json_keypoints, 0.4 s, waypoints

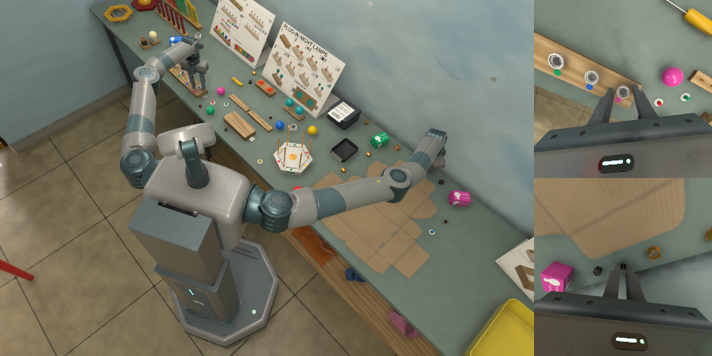R 670 -801 27, 16 -30 -94, 88 47 0, 13. L 789 410 39, 0 0 -100, 10 -100 0, 44. Base. Camera -393 -363 1364, 49 16 -85, 32 -95 1
{"right": {"points": [651.6, -765.2, 140.4, 655.8, -808.6, 27.4, 685.1, -793.0, 27.3]}, "left": {"points": [789.2, 410.0, 158.7, 792.1, 378.6, 38.6, 785.9, 442.0, 38.8]}, "base": [0.0, 0.0, 0.000]}

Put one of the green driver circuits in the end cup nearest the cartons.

{"right": {"points": [651.6, -765.5, 138.9, 655.6, -808.8, 25.9, 684.8, -793.1, 25.8]}, "left": {"points": [787.6, 409.9, 158.9, 790.5, 378.6, 38.8, 784.3, 442.0, 39.0]}}
